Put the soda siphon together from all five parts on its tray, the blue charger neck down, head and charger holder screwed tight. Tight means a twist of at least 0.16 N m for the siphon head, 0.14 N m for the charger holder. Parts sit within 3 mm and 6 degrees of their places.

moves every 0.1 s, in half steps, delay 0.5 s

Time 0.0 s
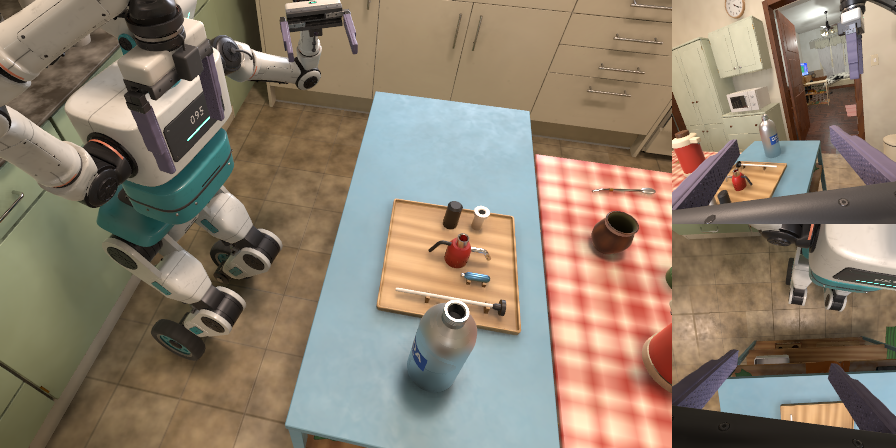C551 R440619390500600500539500592128e377588370 L490628474517507402402505483128e472695561

hold
R500496500 L500496500
R500484500e500484500 L500484500e500484500
R500470500e500466500 L500468500e498468499
R500456500e500456500 L500456500e500456500
R500448500e503456502 L500448500e505448503
R500450500e504456505 L500450500e505448503
R500458500e502460501 L500458500e502458501
R500462500e500462497 L500462500e498464499
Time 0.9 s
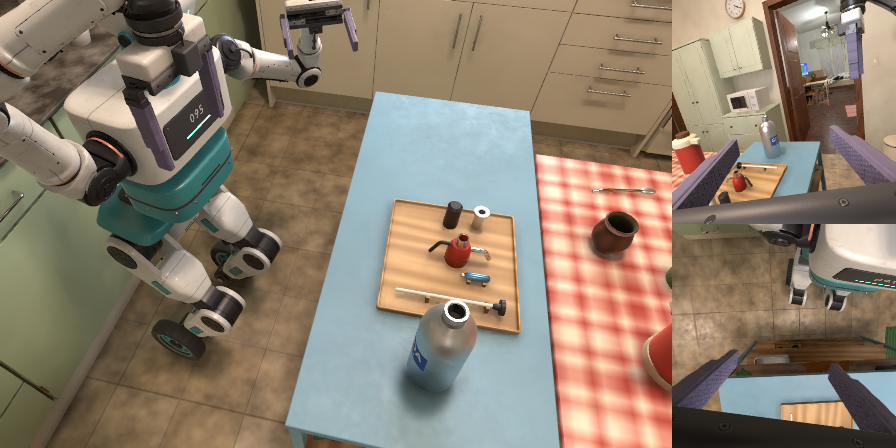C551 R440617390500600500539500592128e377587371 L490626474517507402402505483128e472694561

R500462500e500460497 L500462500e498462499
R500460500e500458500 L500460500e500460500
R500458500e499458502 L500458500e500460500
R500462500e498460499 L500462500e498464499
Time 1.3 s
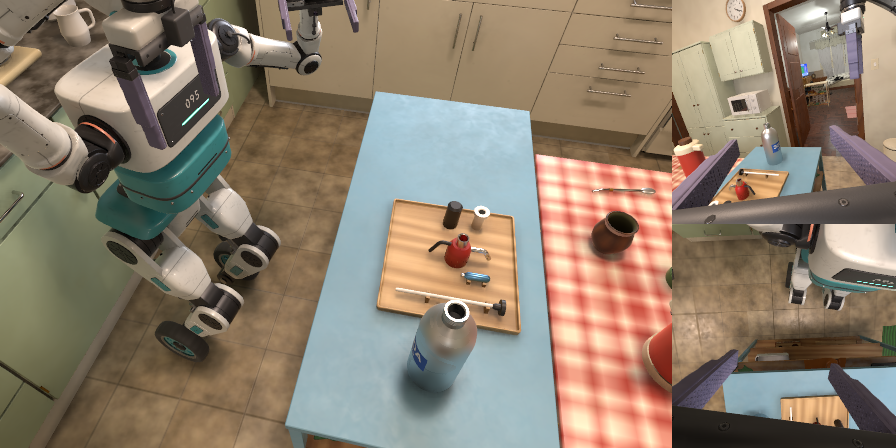C551 R440606390500600501539500592128e378577371 L490615474517507402402505483128e473683562

R500474500e495464494 L500474500e493476495
R500490500
hold
hold
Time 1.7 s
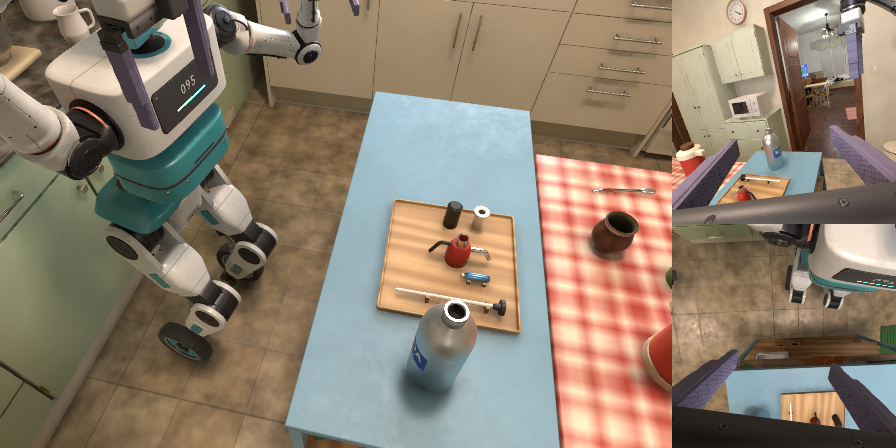C551 R440597390500600501539500592128e378568371 L490606474517507402402505483128e472674562

hold
hold
B500500499
B500500493
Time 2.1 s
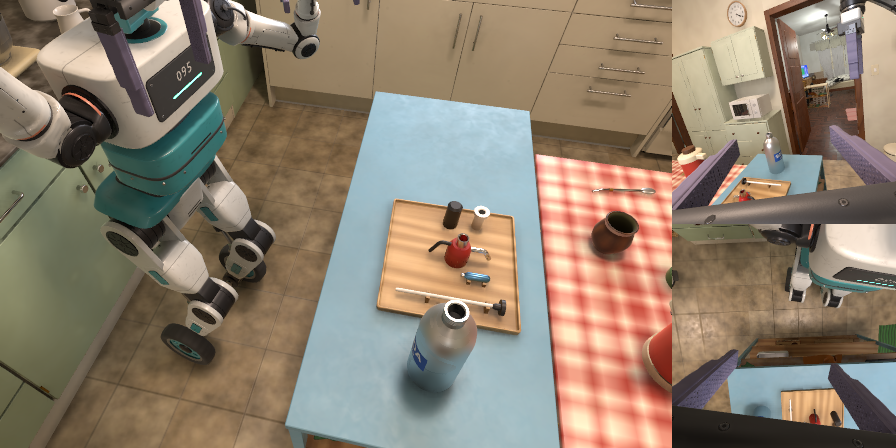C551 R440593390500600500539500592128e377561370 L490602474517507402402505483128e472669561

B500500482
B500500468
L500500497 B500500456
R500500497 B500500445
R498502499 B500500437
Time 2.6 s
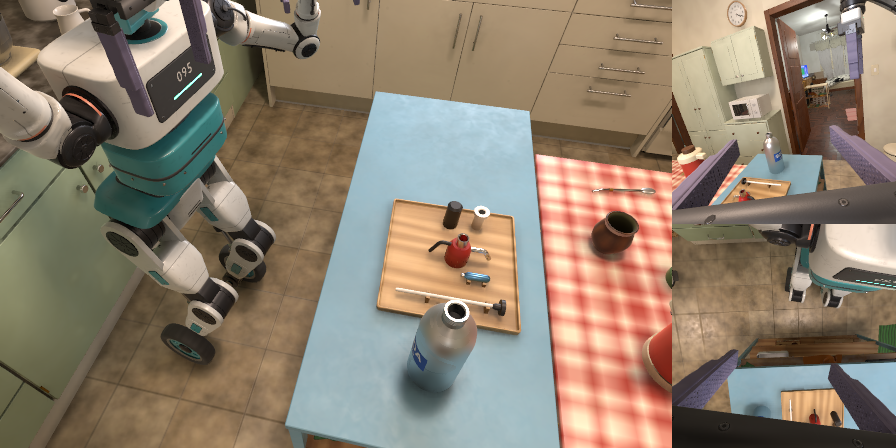C551 R440593390500600501539500592128e377561370 L490602473517507402402505483128e472669561

L498498499 B500500431
B500500427
B500500425
L500500500 B500500426
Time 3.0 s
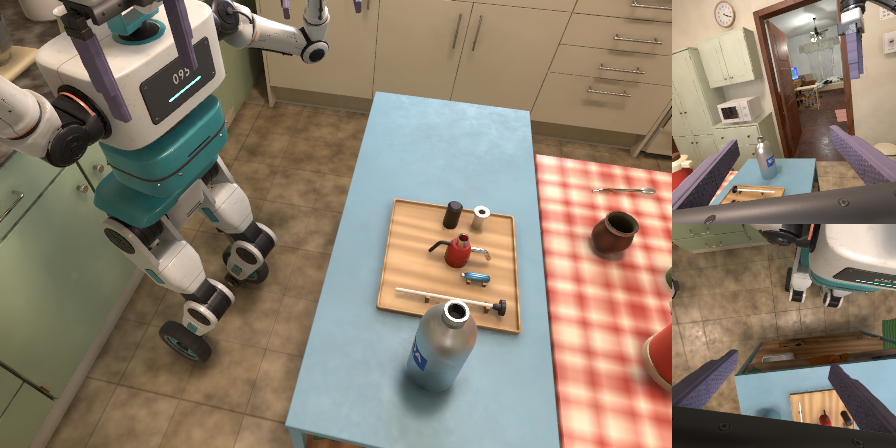C551 R433593386500600500547500588128e369561372 L491602464508507401400505492128e480669553

B500500430
B500500436
B500500445
B500500455
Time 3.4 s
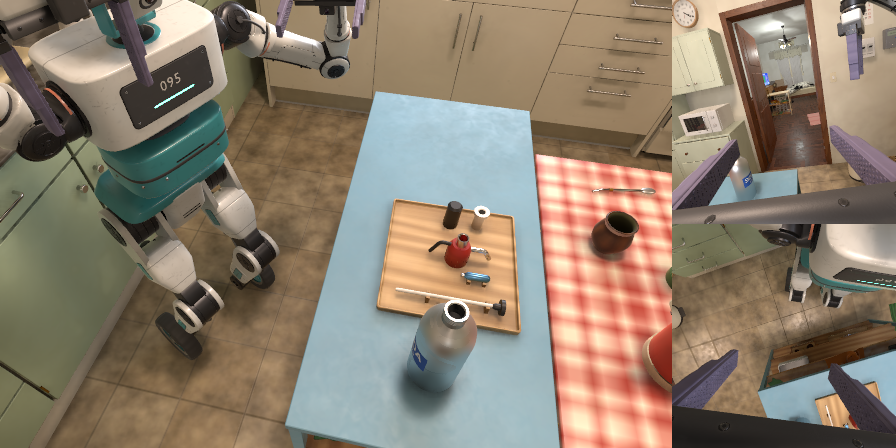C551 R415593377500600501564500577128e349561377 L488602442487507401401505513128e496669532

B500500466
R500498500 L502500501 B500500478
hold
R502498501 L503500502 B507500500
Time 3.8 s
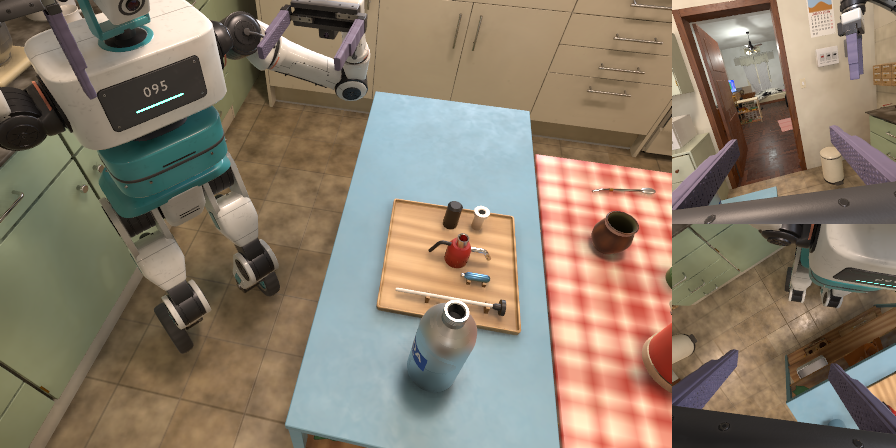C551 R396593373500600501579499561128e331561387 L480602421466507406406505534128e508669507

B518500504
L502502497 B531500507
B542500509
R502502497 B551501511
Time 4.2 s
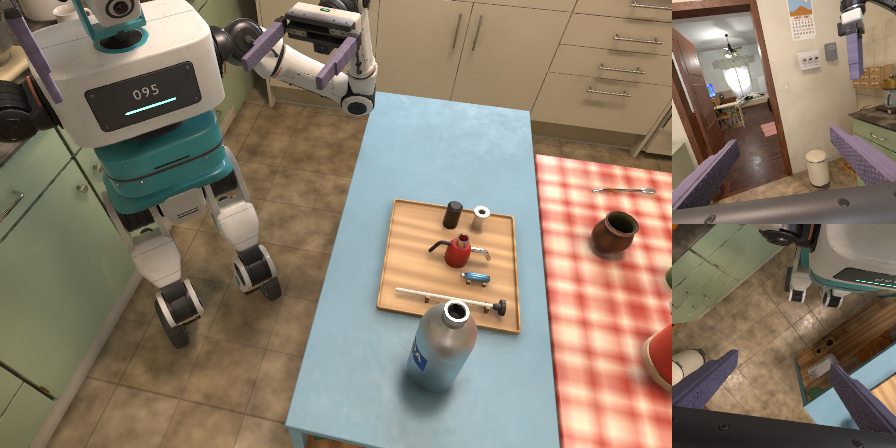C551 R385593373500600501585499552128e323561394 L475602411456507410410505544128e511669493

B557501512
B561501513
B563500513
B561500513
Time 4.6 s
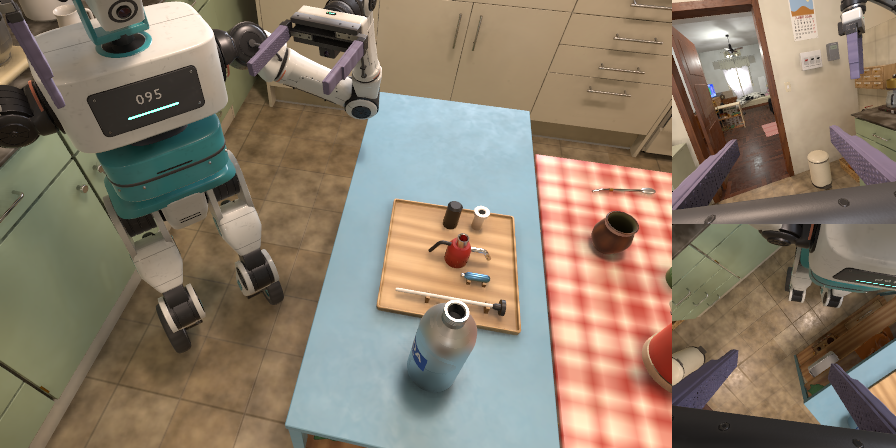C551 R390593367500600500585500553128e327561387 L479602407457507410410505543128e515669489

B557501512
B550501511
B542501509
B531500507
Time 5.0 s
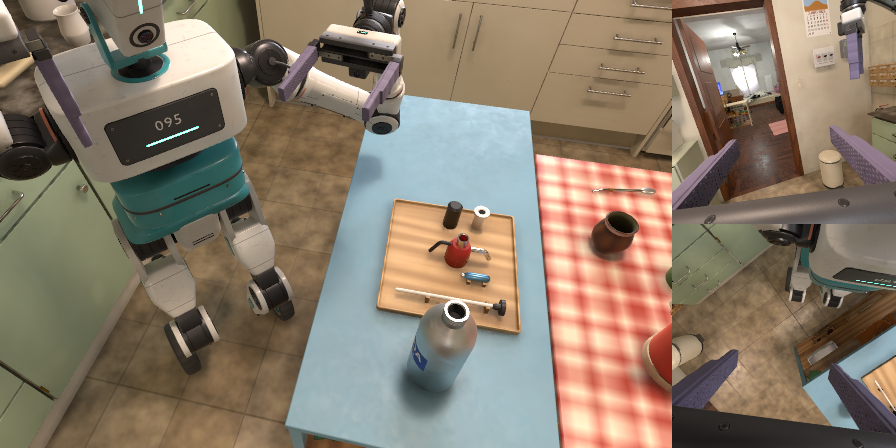C551 R407593347500600500583500556128e343561364 L495602389461507408408505540128e527669473

B519500504
hold
hold
hold
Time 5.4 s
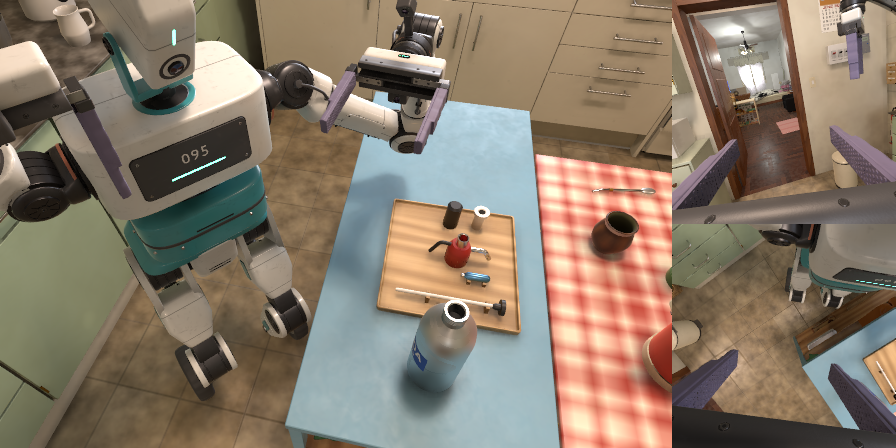C551 R425593326500600501581500559128e361561341 L511602372464507407407505536128e540669457

hold
hold
hold
hold
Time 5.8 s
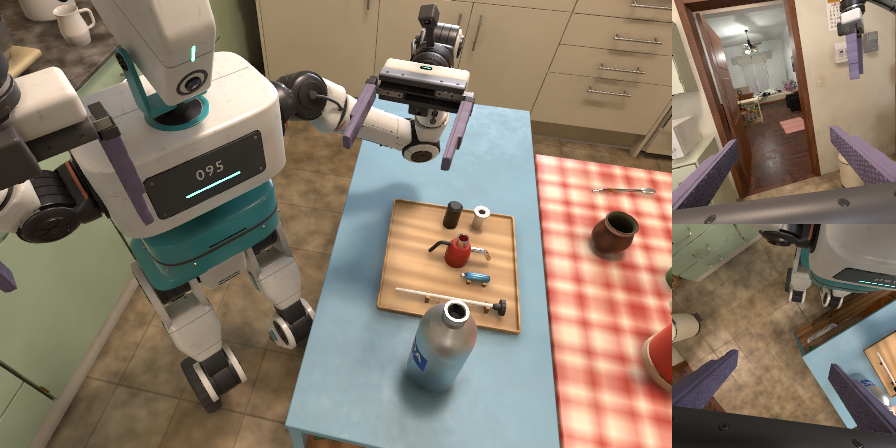C551 R432593318500600501580500560128e368561333 L518602365465507407407505535128e546669451

R510510500502500494500e493508485 L512506504506500499500
R524522497504502488500e486520468 L526516508514502498492
R541538494506504477500e479532451 L542526513525502496500
R557552496508504469500e471546438 L561536518536502494484
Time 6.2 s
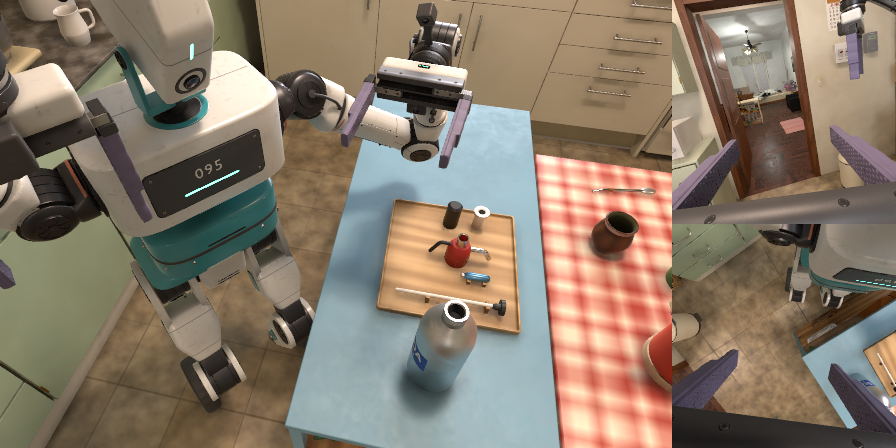C551 R432593319500600501580500560128e367561334 L517602366465507406406505535128e545669451

R574568496512506459500e466568420 L582548526547502492500
R588578493513506453500e465588411 L596556534555502492491
R589576492515506452500 L597556536555502492500e517404532
R582572494516508453500 L594552537553500491491e518420495
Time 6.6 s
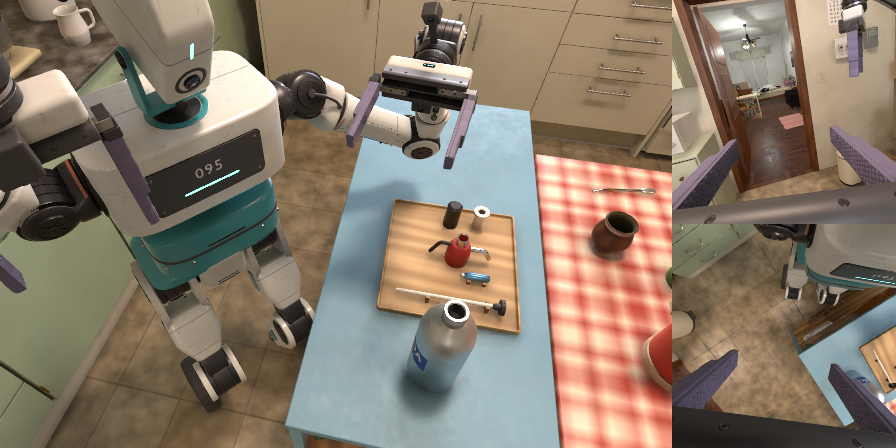C551 R434595319505600502580495560128e366563330 L520603367465512407407504536128e546667452

R584572498520512458500 L592554540553496491500e515434482
R590578497527518462500 L593560541555492492493e513434482
R592582501535526471500 L591570547555482492500e506444499
R593582507545534481500 L580576554551470494493
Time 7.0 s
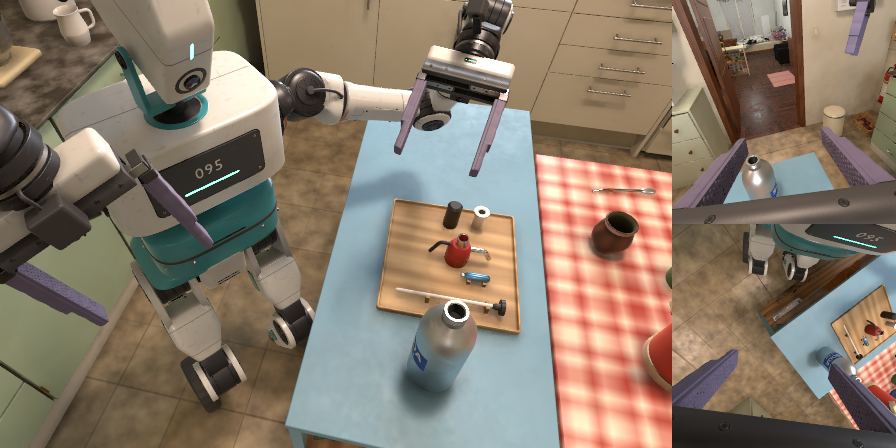C551 R450609318532594509577469555128e360577314 L537613372464543417408496538103e550651461

R592582511553538491500 L564584558543456494500
R591584513560542498500 L552592559535442493493e473492576
R591584513565542505500 L543596560527434490500
R590584515566540507500 L539596562520430489493
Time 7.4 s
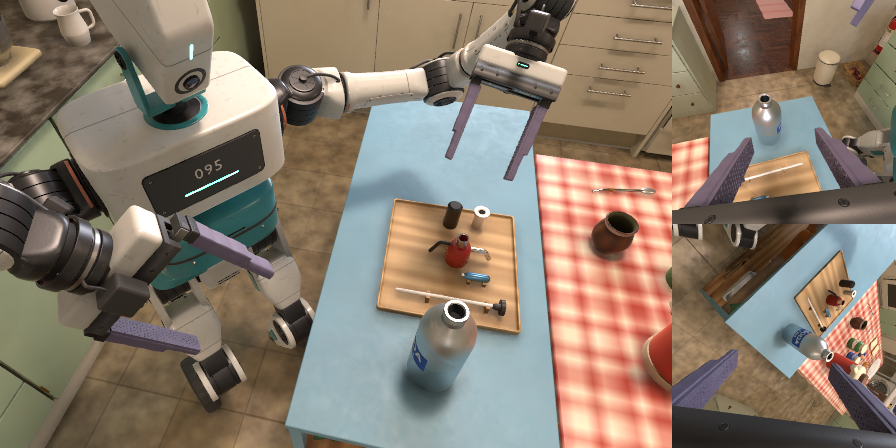C551 R469626317561578517567438541128e355590305 L557625382467574441407485533087e554635459

R591584513567538508500 L539596562514428488500e441476593
R592584511569538510500 L538594564509428487494e440476582
R591584510568536511500 L537592563505430486500e440472568
R590582512565532512500 L538590561499430484496
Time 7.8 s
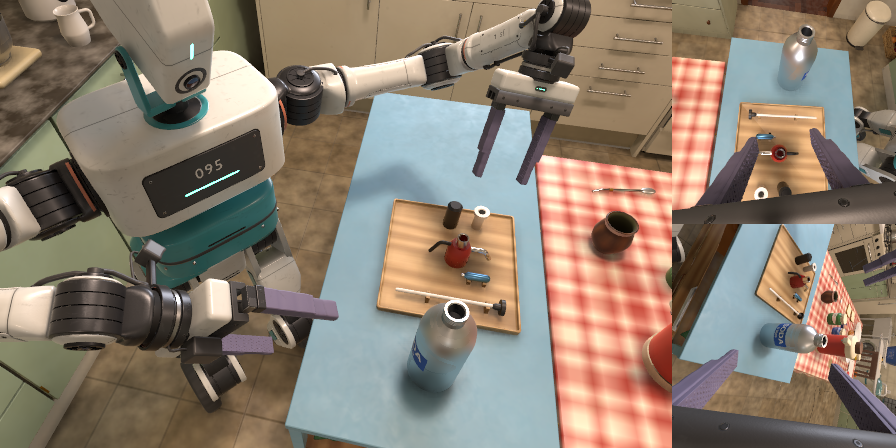C551 R489644320572564526567426494128e365595298 L572644394485591462402482497073e551630469

R580574512561528511500 L531582556497438483500
R566562510552524510500 L525566547496448485500
R550546506539518508500 L520548534494462488500
R535532503527510507500 L515534523494474491500
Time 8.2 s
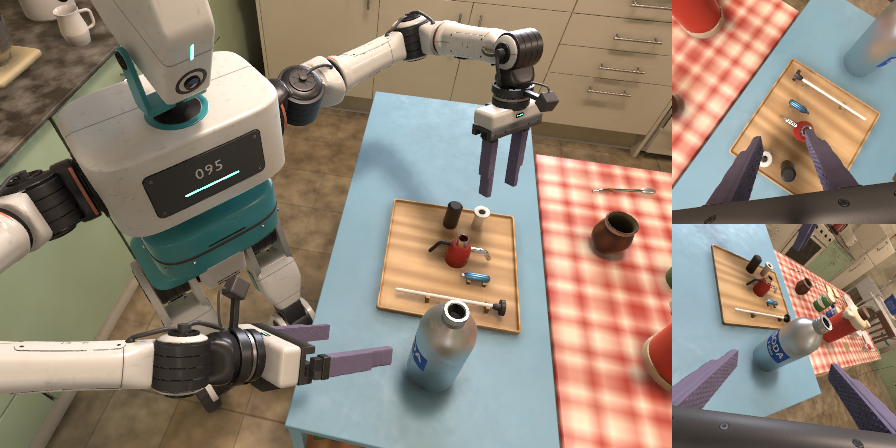C551 R509662323577554535563448442128e385605292 L580665408511596473417494444060e538626489

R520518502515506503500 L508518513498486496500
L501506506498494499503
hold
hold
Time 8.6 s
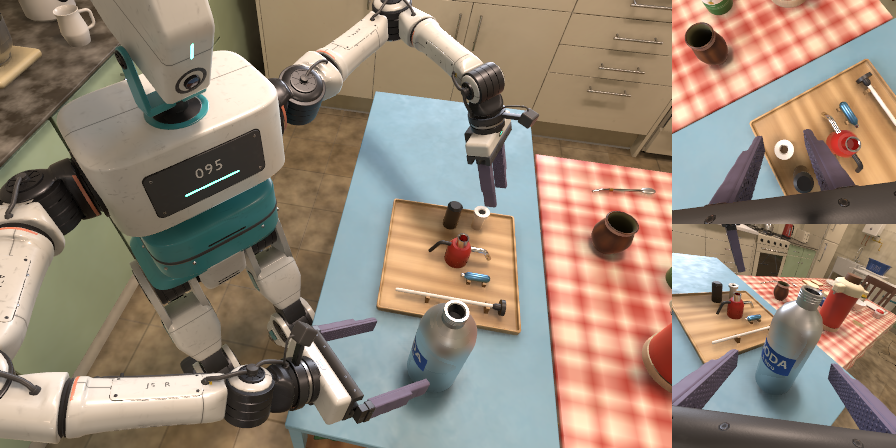C551 R526677326580544541551487415128e401624290 L587683420533593482451501413056e527619498

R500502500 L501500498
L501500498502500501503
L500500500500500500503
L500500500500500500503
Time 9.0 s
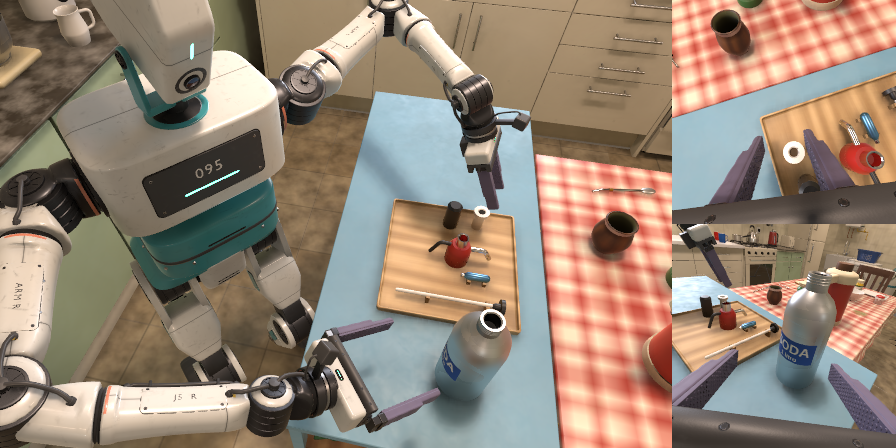C551 R531682326581541542546500411128e405631291 L589688424539591484463500407056e525618499

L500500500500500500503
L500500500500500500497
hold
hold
